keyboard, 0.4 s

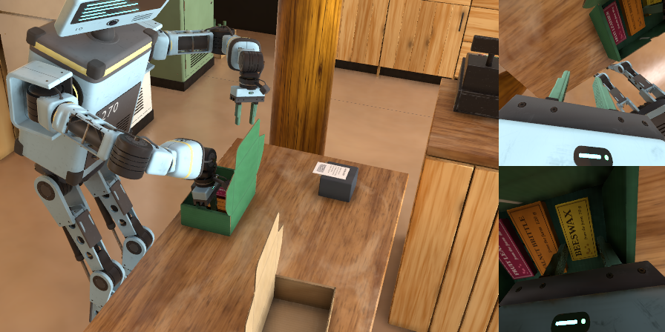R -84 1126 1499, 13 99 -4, -32 1 -95, 55. L 18 946 1807, -7 98 -19, -89 -15 -43, 44. Base. Camera 1148, 2 53 85, 100 -4 0

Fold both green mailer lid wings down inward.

R> a1 r43
